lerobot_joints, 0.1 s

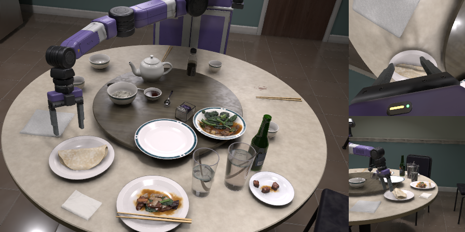R joints 49 86 -91 32 -82 74 116, 963 -383 50, 25 7 -97, -69 71 -12, 84. Torso joints 314. Camera 1874 44 822, -81 -4 -59, -10 99 6
{"j1.pos": 49.4, "j2.pos": 86.3, "j3.pos": -91.2, "j4.pos": 31.9, "j5.pos": -82.3, "j6.pos": 73.8, "j7.pos": 116.2, "grip.pos": 76, "t1.pos": 314.3}

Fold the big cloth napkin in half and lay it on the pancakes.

{"j1.pos": 50.3, "j2.pos": 87.6, "j3.pos": -94.6, "j4.pos": 31.6, "j5.pos": -85.8, "j6.pos": 76.4, "j7.pos": 101.3, "grip.pos": 70, "t1.pos": 314.4}
